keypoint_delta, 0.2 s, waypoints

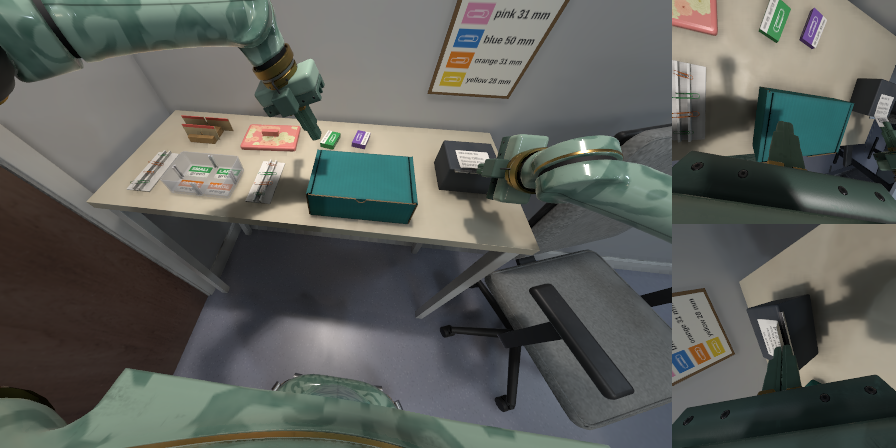R 322 335 371, 9 65 75, -9 76 -65, 0. L -45 283 425, 39 92 8, 91 -37 -16, 0. Base. Camera 434, 0 83 56, 100 0 0

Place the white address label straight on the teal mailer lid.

R500483503501499501501499501 L500500500504499500496502501 B500500500
